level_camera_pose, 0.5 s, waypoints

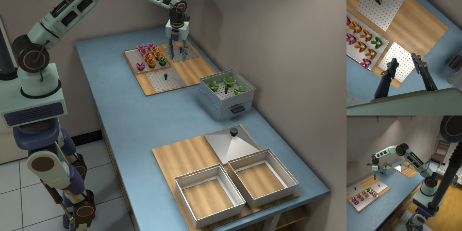R 26 834 1422, 3 99 17, 96 2 -29, 49. Base. Camera 1822, 0 65 76, 100 0 0
R507708605503599517596502471049 B500500500

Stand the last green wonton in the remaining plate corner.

R488720629498598521600500507049
